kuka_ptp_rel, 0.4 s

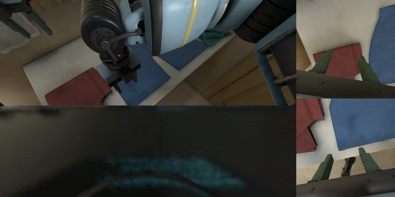R joints 127 1 -92 104 -83 86 -118, 364 80 930, 0 1 -100, 64 -76 0, 61. L joints 115 61 -65 100 86 -109 52, 517 382 1023, 12 5 -99, 26 -97 -2, 60. Torso joints 380. Base. Head 0 69. Camera 180 0 1256, 36 0 -93, 0 -100 0

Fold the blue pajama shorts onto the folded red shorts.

R: PTP_REL {A1 -1.26, A2 0.01, A3 -1.05, A4 0.05, A5 -0.98, A6 -0.82, A7 -0.03}
L: PTP_REL {A1 -1.08, A2 -10.44, A3 -2.22, A4 -7.91, A5 -9.32, A6 3.46, A7 9.41}
